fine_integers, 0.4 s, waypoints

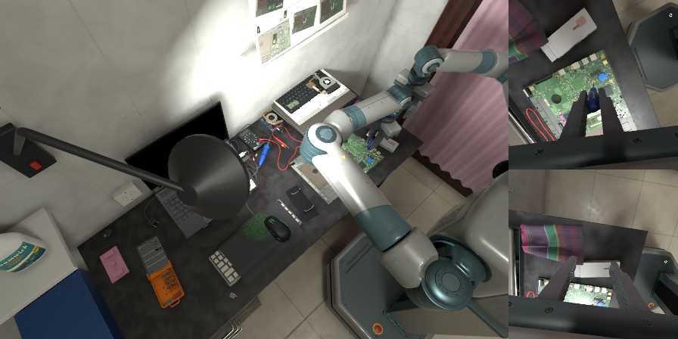R 497 -348 148, 0 0 -100, -100 1 0, 61. L 474 -162 119, 0 0 -100, -95 32 0, 20. Base. Camera 252 577 1131, 39 -27 -88, -65 -76 -5
49691,-34842,14779,-22100,22296,55,6053,47354,-16189,11920,-18340,25500,82,1953,0,0,0

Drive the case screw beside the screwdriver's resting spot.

49723,-34864,14762,-22122,22255,55,6053,47598,-16006,11820,-28461,13305,-3,0,21,-40,6
